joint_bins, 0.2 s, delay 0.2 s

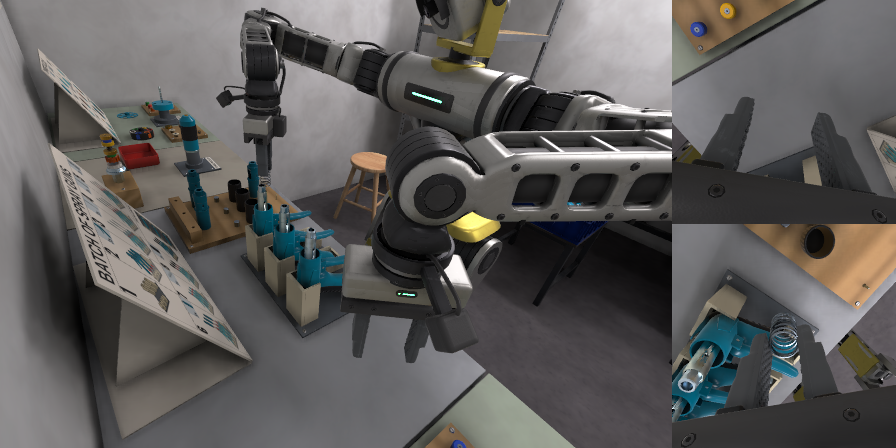R joints 109 52 -105 121 -80 85 -71, 370 -189 183, -1 -1 -100, -67 -74 1, 22. L joints 111 54 -112 95 -78 84 -92, 468 290 184, 0 0 -100, 76 -65 0, 48. Torso joints 416. Base. Camera 672 426 497, -54 -63 -56, -80 60 8

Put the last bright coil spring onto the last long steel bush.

134 111 128 109 137 131 129 28 128 128 128 128 128 128 128 111 128 128 128 128
